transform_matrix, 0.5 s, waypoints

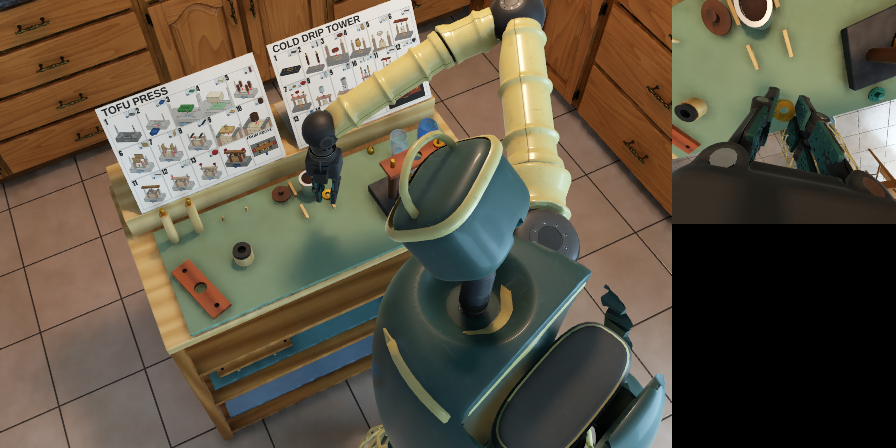R 621 -211 179, 0 1 -100, -83 -55 0, 23. Base. Camera -193 465 1627, 42 -36 -83, -71 -70 -6
matrix: 0.554 -0.832 -0.004 0.621 -0.832 -0.554 0.010 -0.211 -0.010 -0.002 -1.000 0.179; gripper: 0.023
base: 0.000 0.000 0.000

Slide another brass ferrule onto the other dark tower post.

matrix: 0.547 -0.837 -0.009 0.566 -0.837 -0.547 0.000 -0.376 -0.005 0.008 -1.000 0.258; gripper: 0.016
